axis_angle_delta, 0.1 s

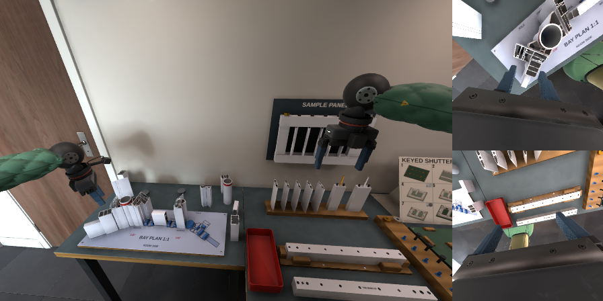R 594 -300 374, 0 0 -100, 0 -100 0, 110. L 607 538 174, 10 -12 -99, -76 -65 0, 46. Base. Camera 149 8 641, 89 6 -46, 7 -100 0

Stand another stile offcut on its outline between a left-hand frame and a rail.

right position: 0.1 0.0 0.0
left position: 4.0 1.7 1.3; rotation: 0.00 0.01 1.00 16.7
base: 0.0 0.0 0.0
